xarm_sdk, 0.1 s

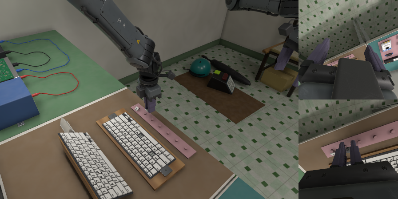R 136 -266 35, 1 6 -100, 99 -16 0, 15. L 462 9 248, 1 -10 -100, 77 -63 7, 94. Base. Camera 595 -657 569, -59 50 -63, 63 77 2
right.set_servo_cartesian([135.8, -265.7, 35.0, -180.0, -3.4, 80.8])
right.set_gripper_position(137)
left.set_servo_cartesian([462.3, 9.2, 247.8, 176.1, 4.0, 50.6])
left.set_gripper_position(850)
base.move(0.0, 0.0, 0.0)

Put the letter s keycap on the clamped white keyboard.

right.set_servo_cartesian([144.7, -270.8, 34.9, -179.7, -5.2, 72.3])
right.set_gripper_position(103)
left.set_servo_cartesian([462.2, 9.3, 247.8, 176.1, 4.0, 50.6])
base.move(-0.1, 0.0, 0.0)
